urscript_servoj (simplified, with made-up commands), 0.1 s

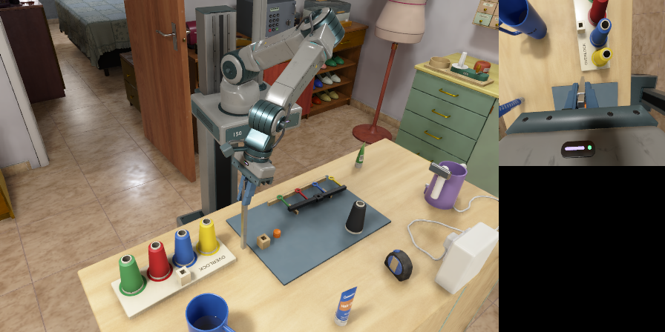R joints -21 57 -67 98 -129 -53 24, 562 -248 225, 2 -25 -97, -99 -11 0, 11. Torso joints 599. Base. Camera 1194 -601 839, -71 41 -58, 48 88 3
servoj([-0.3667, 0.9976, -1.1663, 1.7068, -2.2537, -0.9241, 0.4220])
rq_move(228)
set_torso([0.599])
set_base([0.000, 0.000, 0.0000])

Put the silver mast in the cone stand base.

servoj([-0.2257, 1.0076, -1.1586, 1.5902, -2.2674, -0.9732, 0.3696])
rq_move(254)
set_base([0.000, 0.000, -0.0003])
